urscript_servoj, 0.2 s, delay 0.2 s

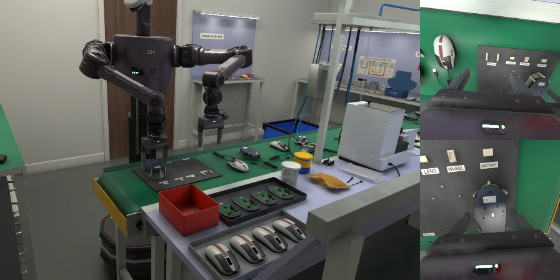R joints 87 1 -117 81 -63 0 -31, 437 34 59, 0 -1 -100, 37 -93 1, 92. L joints 101 56 -115 105 -73 1 -20, 460 278 156, 1 0 -100, 37 -93 0, 92. Torso joints 778. Base. Camera 1830 -71 642, -92 23 -32, 23 97 6
servoj([1.5182, 0.0187, -2.0373, 1.4182, -1.1061, 0.0085, -0.5375]) # right
rq_move(43) # right
servoj([1.7546, 0.9712, -1.9991, 1.8275, -1.2716, 0.0213, -0.3504]) # left
rq_move(43) # left
set_torso([0.778])
set_base([0.000, 0.000, 0.0000])

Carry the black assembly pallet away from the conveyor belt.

servoj([1.5558, 0.0364, -2.0067, 1.4606, -1.1405, 0.0238, -0.5189]) # right
servoj([1.7548, 0.9713, -1.9992, 1.8285, -1.2718, 0.0206, -0.3496]) # left
set_base([0.000, 0.000, -0.0001])
